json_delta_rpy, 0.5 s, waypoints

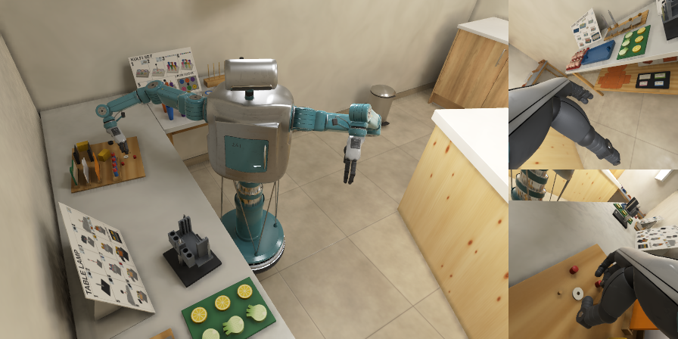R 68 -657 51, 1 0 -100, 69 72 1, 27, tips 16 18 107, 16 76 108, 6 44 74. L 309 420 302, 0 0 -100, -100 0 0, 96, tips 15 12 123, 21 -106 124, 4 -106 125. Base. Camera 1310 196 1129, -75 -10 -66, -15 99 3

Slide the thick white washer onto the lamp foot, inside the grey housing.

{"right": {"position": {"x": -1.6, "y": -0.4, "z": -9.5}, "rotation": {"roll": -0.2, "pitch": 0.4, "yaw": 0.1}, "grip": 0.26, "thumb": {"thumb_x": 1.0, "thumb_y": 3.0, "thumb_z": 0.0}, "index": {"index_x": 0.0, "index_y": -3.0, "index_z": 0.0}, "middle": {"middle_x": 0.0, "middle_y": 0.0, "middle_z": 0.4}}, "left": {"position": {"x": 0.0, "y": -0.3, "z": -0.2}}, "base": {"forward": -0.2, "left": -0.1, "turn_left": 0.0}}
